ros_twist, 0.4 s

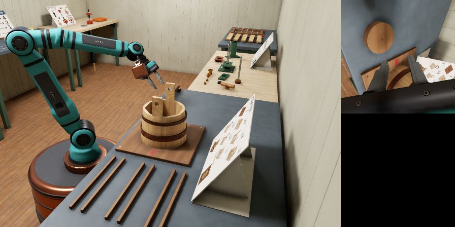R 456 204 954, 71 -9 -70, 68 36 64, 37. Base. Camera 1103 -1052 1489, -37 81 -45, 91 42 2

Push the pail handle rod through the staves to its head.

twist: {linear: {x: -0.055, y: 0.204, z: -0.092}, angular: {x: 0.54, y: 0.10, z: -0.17}}
gripper: {position: 0.037}
cmd_vel: {linear: {x: 0.000, y: 0.000}, angular: {z: 0.000}}
